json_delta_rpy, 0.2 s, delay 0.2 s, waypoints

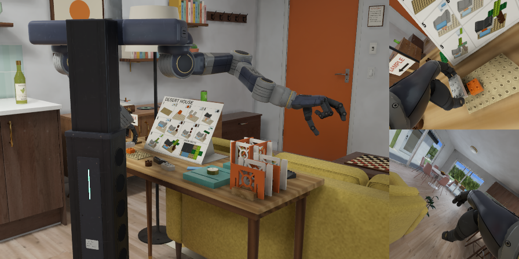R 79 -727 282, 0 -57 -82, 0 -82 57, 78, tips 15 0 124, 24 93 125, 6 93 125, -10 40 66, -22 39 59. L 551 205 49, 1 -1 -100, -89 46 -2, 58, tips 16 -11 124, 24 -83 125, 7 -83 125, -10 -43 56, -22 -42 51. Base. Camera -1266 -660 523, 94 27 -20, 27 -96 0

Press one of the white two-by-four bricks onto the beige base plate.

{"right": {"position": {"x": -0.4, "y": -0.2, "z": -0.1}, "rotation": {"roll": -0.1, "pitch": 0.2, "yaw": 0.3}, "thumb": {"thumb_x": 0.1, "thumb_y": 0.1, "thumb_z": 0.0}, "index": {"index_x": 0.0, "index_y": 0.2, "index_z": 0.0}, "middle": {"middle_x": 0.0, "middle_y": 0.1, "middle_z": 0.0}, "ring": {"ring_x": 0.0, "ring_y": 0.6, "ring_z": -0.1}, "little": {"little_x": 0.2, "little_y": 0.0, "little_z": -0.2}}, "left": {"position": {"x": 0.3, "y": 0.0, "z": -9.0}, "rotation": {"roll": -0.1, "pitch": 0.2, "yaw": 0.0}, "grip": 0.45, "thumb": {"thumb_x": 1.5, "thumb_y": -32.3, "thumb_z": -7.1}, "index": {"index_x": -1.4, "index_y": 17.2, "index_z": -2.0}, "middle": {"middle_x": -0.5, "middle_y": 17.2, "middle_z": -4.0}, "ring": {"ring_x": -0.1, "ring_y": -0.3, "ring_z": -0.1}, "little": {"little_x": 0.5, "little_y": 0.4, "little_z": 0.4}}, "base": {"forward": 0.1, "left": -0.2, "turn_left": 0.0}}
